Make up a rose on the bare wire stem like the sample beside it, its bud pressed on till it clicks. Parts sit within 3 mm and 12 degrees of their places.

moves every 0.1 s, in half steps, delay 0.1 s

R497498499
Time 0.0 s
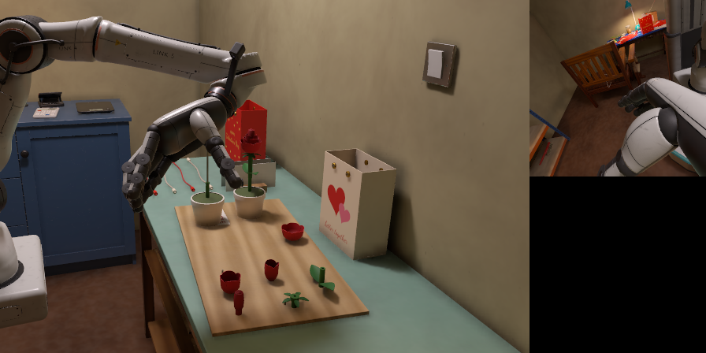C519 R472576450519558421402511485136t521485675i530648677m506649678r482650673l460647646e390527504

Ri499500500m500498500
Ri497500500m500473498r500485502l500497502
R498500501i494500500m501437479r501441491l502469509
Ri493500499m502422446r502416458l509424494
Rm503443439r503428424l511413455
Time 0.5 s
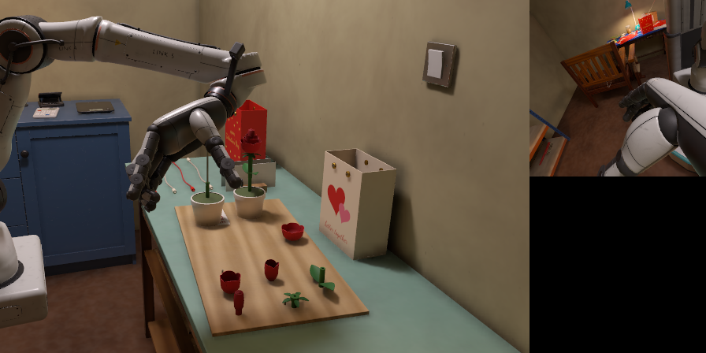C519 R472576450519558421402511485111t521484675i524647677m507586656r483591662l463611655e390527504

Rm502475455r501466433l506444432
Rm501495482r501493463l502483450
Rm500498491r501500491l501500480
Ri499501500m500500493r501500497l501501494
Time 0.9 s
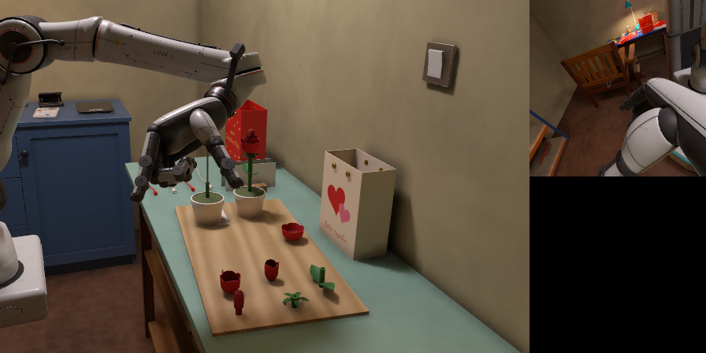C519 R472576450519558421402511485097t521484675i522643678m508562611r485557595l469554590e390527504

R506506508500496500500t500506501i499496500m500500495l501501495
R520520521503492501500t500511501i500490500
R532532535504484503500t500513501i500488500
R537538541504474503500t500513500i500489500
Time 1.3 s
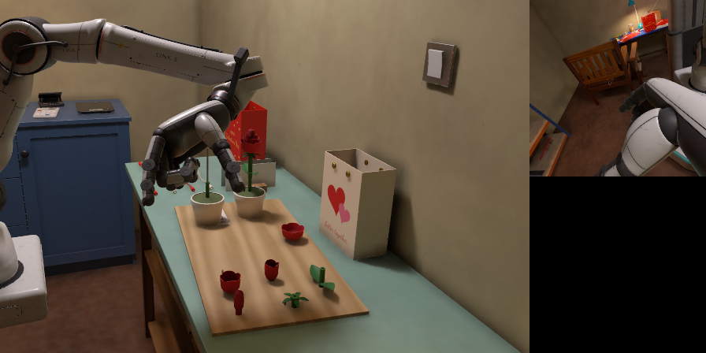C519 R477580454523560423403510479081t522495677i522633678m508562606r486557594l470555585e391528506

R538540543506466503500t500512500i500488500
R537540541506464503500t500513500i500488500
R537536540506464503500t500513500i500489500
R533534537507462505500t500512500i500488500
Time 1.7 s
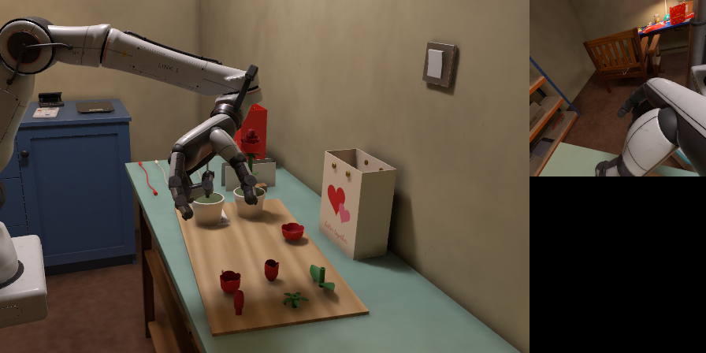C519 R487590463539563433411508456059t522510677i521619678m508562606r486557594l470555585e390527508

R532534535507462505500t500511500i500488500
R534532534505464506500t500510500i500488500
R536532535505464506500t500510500i500488500
R535534536505462506500t500509500i500489500
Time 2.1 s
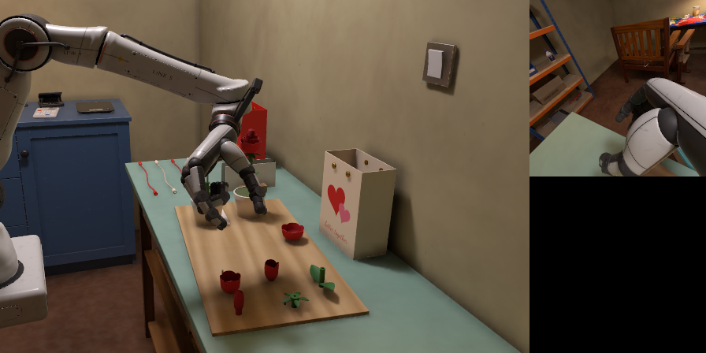C519 R495598472552568448425506434038t522523677i522605678m509562606r486557594l470555585e388526510

R534532534504462507500t500510500i500494500
R533532533504464507500t500505500i500499500
R535532532504464507500t500507499i500490498m500500498r500501498l500500498
R535532533504462507500t500501500i500498500m501500500r500501500l500500499
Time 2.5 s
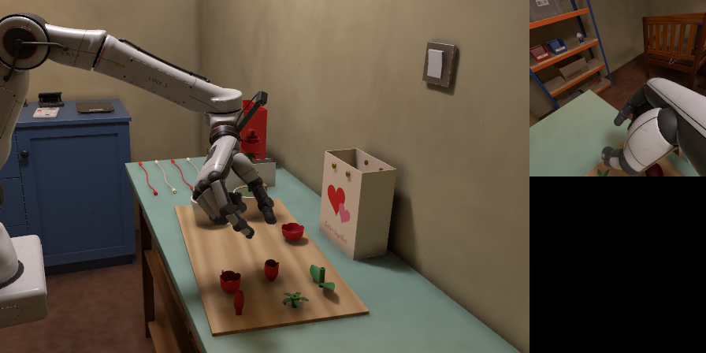C519 R504606480559572464445504417026t522532676i522598678m509562605r486557593l470555585e386526511

R535532533502462508500m500500501r500500501
R535530532501464506500t501511498i501491498m500500499r500500499l501501499
R535532532501464506500t500502500i500501500m499500500r500500501l501500501
R535530532499464507500t500505499i500496499m500500499r500500499l501500500
